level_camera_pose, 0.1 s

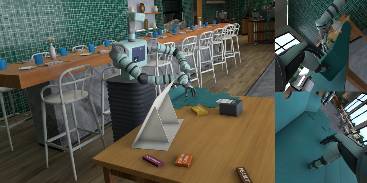R 352 628 2019, 1 100 0, 76 0 65, 76, tips 12 -3 105, 17 81 106, 4 90 104. L 377 570 2209, 2 85 -53, -2 53 85, 32, tips 13 -16 105, 18 -60 105, 4 -61 105. Base. Camera 642, -3 26 96, 100 10 0
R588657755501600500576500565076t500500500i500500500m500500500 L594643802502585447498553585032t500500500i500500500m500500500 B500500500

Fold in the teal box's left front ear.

R587660754499600499576502564061t501511501i500494501m500495502 L595642798494585448511552584029t500498500
